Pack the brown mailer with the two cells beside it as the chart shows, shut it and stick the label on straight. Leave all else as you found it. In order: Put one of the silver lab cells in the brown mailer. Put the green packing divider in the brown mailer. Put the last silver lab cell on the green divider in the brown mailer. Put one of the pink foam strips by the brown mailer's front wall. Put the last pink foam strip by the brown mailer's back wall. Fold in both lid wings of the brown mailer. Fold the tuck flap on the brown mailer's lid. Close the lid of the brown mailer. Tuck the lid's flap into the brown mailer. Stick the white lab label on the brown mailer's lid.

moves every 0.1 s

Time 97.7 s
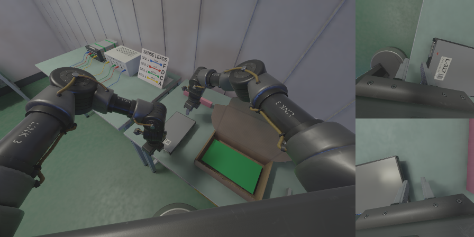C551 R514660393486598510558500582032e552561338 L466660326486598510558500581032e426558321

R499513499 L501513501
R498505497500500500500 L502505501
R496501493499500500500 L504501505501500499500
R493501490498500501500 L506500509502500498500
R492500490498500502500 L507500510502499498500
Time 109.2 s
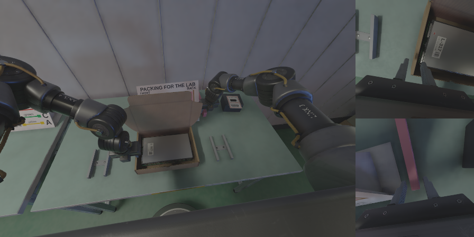C551 R541663399495596527599500516036e575564336 L444647313498598517599500513032e396545315

hold
hold
hold
R501498499 L498499500500499500518
R504489492 L490497500500494500500
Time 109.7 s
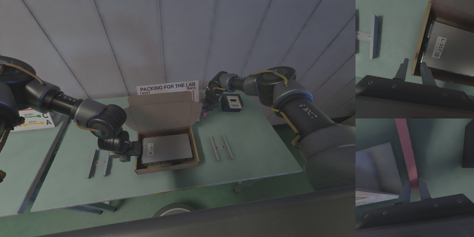C551 R542662398496596527599500516021e575564336 L444646313498598517599500515040e396545314

R509479483 L479494500499489500500
R518472473 L469493502499485500500
R528470467500499500500 L462493504499482499500
R535472465500496500500 L459495506498481499500
R538475466499491500500 L459496507498480499500
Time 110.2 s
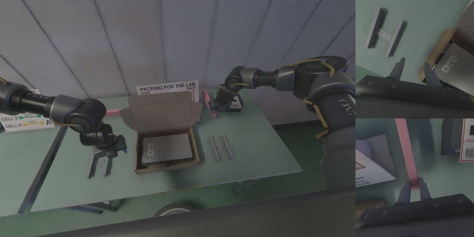C551 R554649385495596528598500519021e596553332 L426644315494599513591500542050e381542307

R540478467499486500500 L460498508498480500500e469493478
R542480467499483500500 L459498508499480500500e472494478
R542481465499481500500 L459499508499480499500e472496476
R542481464499480500500 L459499507499480499500
R540482463499480500500e544487460 L459500507499481499500
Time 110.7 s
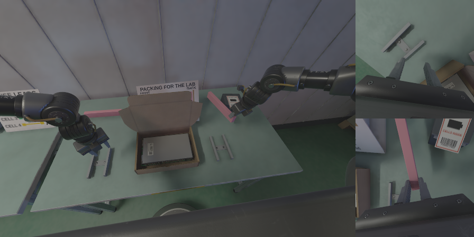C551 R574638368487596525588500548021e623545316 L406643319492599509570500571050e366540295

R540483463499480500500e541489458 L459500508499481499500e476508475
R538484461499480500500e540493454 L459501508499480499500e478510476
R536485459499480501500e536497452 L459501508499480499500
R532487454499481500500e534500450 L459501508499480499500
R525487451500481500500e528502451 L460500508499480499500
